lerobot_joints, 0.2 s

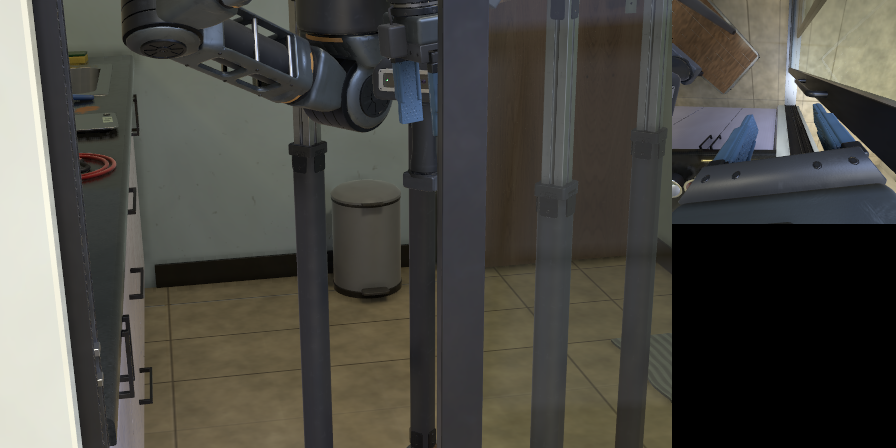R joints 9 112 -66 106 -61 101 -42, 609 330 1215, -3 7 -100, 53 85 5, 78. Torso joints 279. Camera 1700 995 1518, -76 -56 -32, -58 81 -3
{"j1.pos": 9.1, "j2.pos": 112.2, "j3.pos": -65.6, "j4.pos": 106.0, "j5.pos": -60.5, "j6.pos": 100.7, "j7.pos": -42.3, "grip.pos": 83, "t1.pos": 279.2}

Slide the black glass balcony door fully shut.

{"j1.pos": 12.4, "j2.pos": 109.9, "j3.pos": -65.3, "j4.pos": 110.0, "j5.pos": -60.8, "j6.pos": 96.2, "j7.pos": -36.1, "grip.pos": 41, "t1.pos": 279.2}
